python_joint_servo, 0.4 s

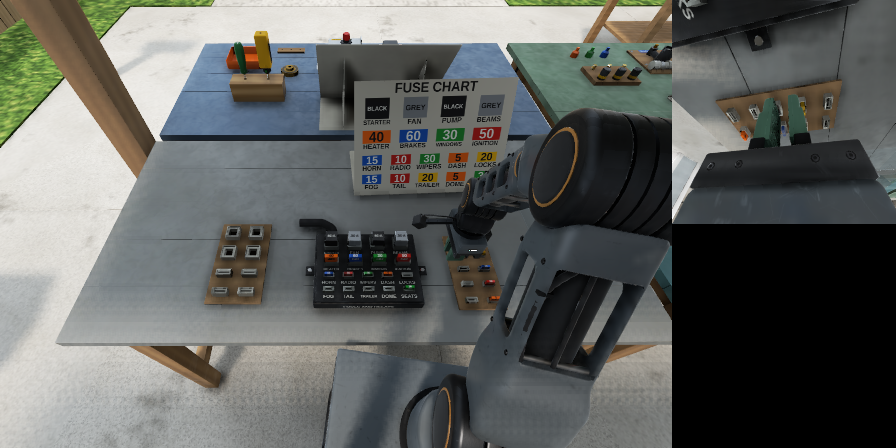R joints 6 25 123 0 32 -105, 434 -41 65, 0 0 -100, 99 14 1, 14. Torso joints 534. Base. Head 8 54. Camera 13 177 703, 58 8 -81, 14 -99 0
arm.servo_j([0.112, 0.432, 2.142, 0.006, 0.563, -1.827])
arm.gripper.move(0.014)
torso.move(0.534)
base.move(0.000, 0.000, 0.000)
head.move(0.139, 0.939)

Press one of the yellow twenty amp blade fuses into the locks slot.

arm.servo_j([0.173, 0.542, 2.022, -0.001, 0.569, -1.883])
head.move(0.137, 0.939)
